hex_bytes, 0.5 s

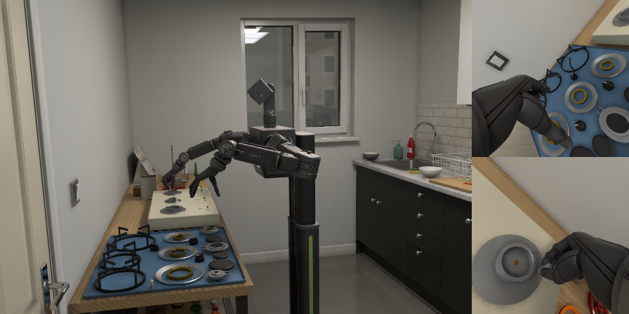R -421 503 2403, 0 100 0, -99 0 -16, 5, tips 13 30 104, 20 46 105, 5 48 105, -8 34 50, -18 34 45. L -128 350 1515, 0 100 0, 100 0 -9, 81, tips 13 10 103, 18 -89 104, 3 -90 105, -11 -90 102, -24 -88 86. Base. Camera 609, 0 14 99, 100 3 0

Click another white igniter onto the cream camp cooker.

8067FD86A800800800FFF7FE84E7D78017DF7FA8007E17EE80880F7DD7FC80D7E67F7805802800800800000800800800800800800800800800800800800800800800800800800
